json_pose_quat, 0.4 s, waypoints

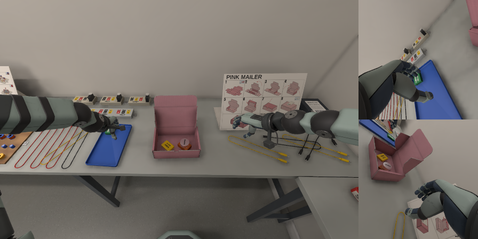R 506 -251 975, 14 10 -99, 78 61 17, 40, tips 13 13 105, 17 65 105, 3 66 105, -10 66 102. L 552 290 914, 0 0 -100, -98 -18 0, 56, tips 12 -5 105, 17 -74 105, 3 -73 105, -11 -74 102. Base. Head 0 47. Camera 134 -1 1447, 68 0 -73, 0 -100 0
{"right": {"position": [0.506, -0.251, 0.975], "rotation": [0.040, 0.438, 0.895, 0.075], "gripper": 0.040, "thumb": [0.013, 0.013, 0.105], "index": [0.017, 0.065, 0.105], "middle": [0.003, 0.066, 0.105], "ring": [-0.010, 0.066, 0.102]}, "left": {"position": [0.552, 0.290, 0.914], "rotation": [0.000, -0.769, 0.639, 0.001], "gripper": 0.056, "thumb": [0.012, -0.005, 0.105], "index": [0.017, -0.074, 0.105], "middle": [0.003, -0.073, 0.105], "ring": [-0.011, -0.074, 0.102]}, "base": [0.000, 0.000, 0.000], "head": [-0.001, 0.821]}

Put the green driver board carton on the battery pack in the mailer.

{"right": {"index": [0.018, 0.066, 0.106], "ring": [-0.011, 0.066, 0.102]}, "left": {"position": [0.584, 0.322, 0.907], "rotation": [0.002, -0.891, 0.455, 0.003], "thumb": [0.012, -0.006, 0.105], "ring": [-0.011, -0.073, 0.102]}}
